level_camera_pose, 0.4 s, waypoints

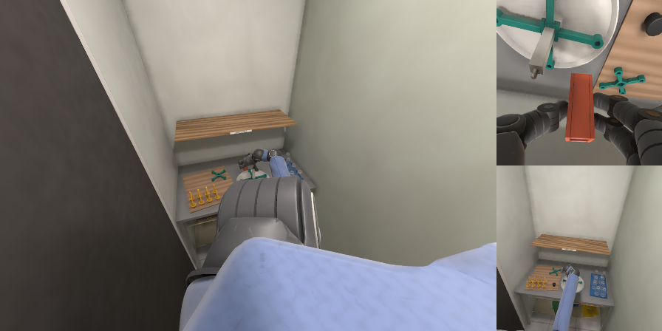R -21 762 982, -33 73 60, -88 0 -48, 25, tips 0 -24 176, 15 24 177, -15 24 178. Base. Head -77 38. Camera 1759, 0 62 78, 100 0 0
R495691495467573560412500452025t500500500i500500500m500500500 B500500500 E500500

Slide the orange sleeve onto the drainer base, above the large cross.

R511686501478572566405500469010t500520492i500485495m500484494
